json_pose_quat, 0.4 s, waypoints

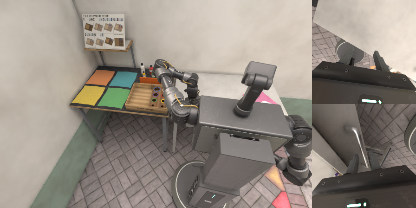R 352 -146 714, 58 32 -75, -78 -5 -63, 32. L 409 184 897, 7 -13 -99, 45 -88 15, 59. Base. Camera -435 239 1855, 64 20 -74, 23 -97 -6
{"right": {"position": [0.352, -0.146, 0.714], "rotation": [0.330, -0.714, 0.605, -0.128], "gripper": 0.032}, "left": {"position": [0.409, 0.184, 0.897], "rotation": [0.072, 0.969, 0.234, 0.017], "gripper": 0.059}, "base": [0.000, 0.000, 0.000]}

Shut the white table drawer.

{"right": {"position": [0.331, -0.159, 0.742], "rotation": [0.330, -0.714, 0.604, -0.130], "gripper": 0.038}}
